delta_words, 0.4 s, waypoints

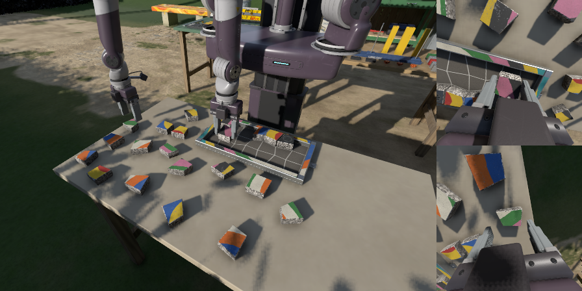R -354 456 738, 0 100 0, -81 0 59, 75. L 23 445 602, 0 100 0, -90 0 43, 53. Base. Camera 1322, -1 64 76, 100 1 0

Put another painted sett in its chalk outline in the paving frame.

R left 2 down 1 L left 2 tipaway 0 close 13 B500500500
